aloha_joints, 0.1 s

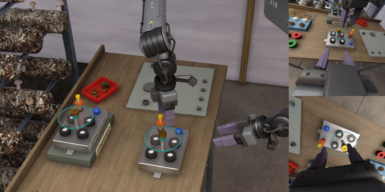R joints 70 34 -98 104 -75 -21 162, 398 -143 166, 0 0 -100, 6 100 0, 64. L joints 22 41 -108 120 52 -30 21, 277 10 162, 66 -56 -50, -64 -77 0, 48. Torso joints 638. Base. Camera 798 893 1111, -24 -75 -61, -94 33 -5
[0.384, 0.720, -1.885, 2.089, 0.904, -0.524, 0.362, 0.51, 1.225, 0.586, -1.706, 1.815, -1.315, -0.358, 2.832, 0.68, 0.638, 0.000, 0.000, 0.000]

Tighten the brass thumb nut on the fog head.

[0.385, 0.720, -1.885, 2.092, 0.906, -0.526, 0.360, 0.51, 1.303, 0.706, -1.815, 1.987, -1.260, -0.353, 2.723, 0.74, 0.637, 0.000, 0.000, 0.000]
